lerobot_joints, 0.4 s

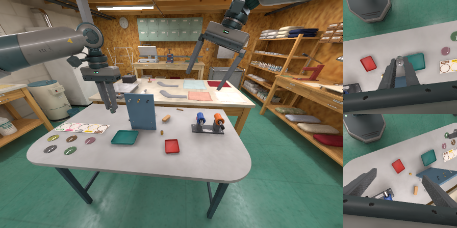R joints 141 20 -124 74 -25 82 -112, 605 -61 471, -3 36 -93, 46 83 30, 128. L joints 126 50 -102 98 -65 102 -133, 564 328 347, 0 0 -100, 1 100 0, 21. Torso joints 659. Base. Camera 145 12 587, 84 10 -53, 11 -99 0
{"right_j1.pos": 141.3, "right_j2.pos": 19.7, "right_j3.pos": -124.0, "right_j4.pos": 74.0, "right_j5.pos": -24.9, "right_j6.pos": 81.8, "right_j7.pos": -112.0, "right_grip.pos": 100, "left_j1.pos": 125.8, "left_j2.pos": 50.2, "left_j3.pos": -102.5, "left_j4.pos": 97.6, "left_j5.pos": -65.4, "left_j6.pos": 102.0, "left_j7.pos": -132.8, "left_grip.pos": 16, "t1.pos": 659.2, "forward.pos": 0.0, "left.pos": 0.0, "turn_left.pos": 0.0}

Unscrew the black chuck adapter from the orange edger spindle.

{"right_j1.pos": 128.9, "right_j2.pos": 26.7, "right_j3.pos": -118.3, "right_j4.pos": 81.3, "right_j5.pos": -25.3, "right_j6.pos": 62.8, "right_j7.pos": -89.6, "right_grip.pos": 100, "left_j1.pos": 125.8, "left_j2.pos": 50.2, "left_j3.pos": -102.4, "left_j4.pos": 97.7, "left_j5.pos": -65.4, "left_j6.pos": 102.1, "left_j7.pos": -132.8, "left_grip.pos": 0, "t1.pos": 659.4, "forward.pos": 0.0, "left.pos": 0.0, "turn_left.pos": 0.0}
